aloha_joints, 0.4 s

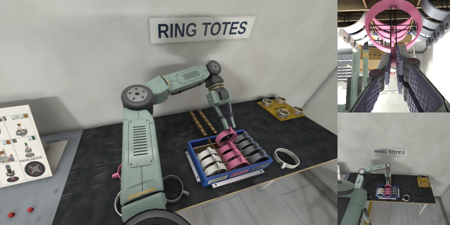R joints -6 103 92 76 25 104 -77, 542 -338 174, -79 -6 -61, 3 -100 5, 7. Torso joints 609. Base. Head -13 40. Camera 239 -19 548, 75 -17 -64, -22 -97 0
[-0.104, 1.803, 1.610, 1.320, 0.437, 1.807, -1.344, 0.06, 0.609, 0.000, 0.000, 0.000, -0.226, 0.699]

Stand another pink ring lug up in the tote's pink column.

[-0.111, 1.738, 1.653, 1.351, 0.498, 1.753, -1.301, 0.00, 0.609, 0.000, 0.000, 0.000, -0.226, 0.699]
